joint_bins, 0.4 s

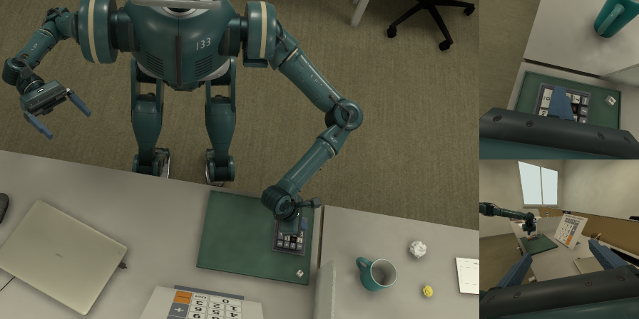R joints -44 27 57 141 -54 60 -72, 284 -284 1016, 68 73 -7, 72 -65 25, 110. L joints 68 49 -82 94 -131 100 124, 496 368 806, 9 52 -85, 99 -16 0, 0. Torso joints 335. Base. Camera 889 55 2117, -42 9 -90, 2 100 9

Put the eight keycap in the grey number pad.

128 128 127 128 128 128 128 255 138 118 118 117 106 113 89 63 128 128 128 128
